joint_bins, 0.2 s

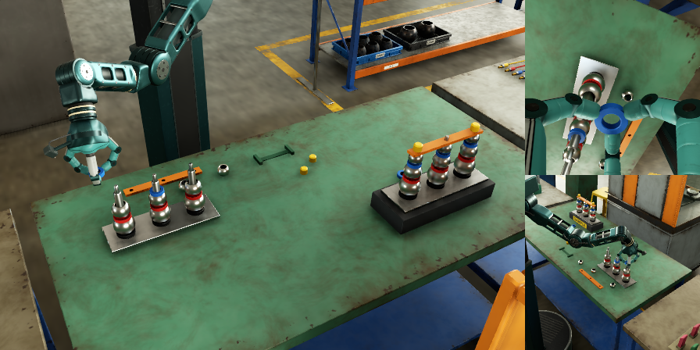R joints 81 55 62 27 -87 142, 218 -584 1003, 0 1 -100, -80 60 1, 29, tips 0 -24 135, 19 11 135, -19 11 135. Torso joints 677. Base. Camera 1148 -1167 1806, -47 63 -62, 80 60 0

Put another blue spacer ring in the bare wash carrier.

120 131 127 135 120 115 24 128 128 128 128 128 128 128 128 128 128 128 128 128
